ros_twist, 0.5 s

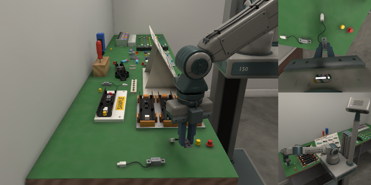R 536 -346 68, 0 0 -100, -32 95 0, 15. Base. Camera 1066 -452 446, -91 -4 -40, -4 100 -1

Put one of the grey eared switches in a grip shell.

twist: {linear: {x: -0.056, y: -0.018, z: 0.155}, angular: {x: 0.00, y: -0.01, z: 0.06}}
gripper: {position: 0.000}
cmd_vel: {linear: {x: 0.000, y: 0.000}, angular: {z: 0.000}}
